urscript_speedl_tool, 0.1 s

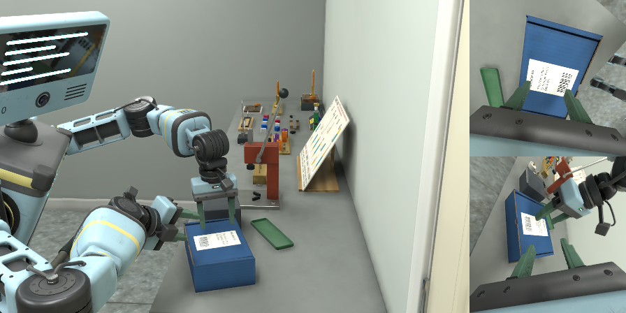R -124 511 1013, 56 44 70, 53 -84 11, 50. L -59 560 1134, 4 100 2, -98 4 -21, 66. Base. Camera 687, -1 32 95, 100 2 0

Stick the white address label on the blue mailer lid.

speedl(in_tool([0.000, 0.000, 0.000, 0.00, 0.00, 0.00]), a=5) # right
rq_move(139) # right
speedl(in_tool([0.001, -0.008, -0.168, -0.11, -0.02, 0.01]), a=5) # left
rq_move(101) # left
set_base([0.000, 0.000, 0.00])
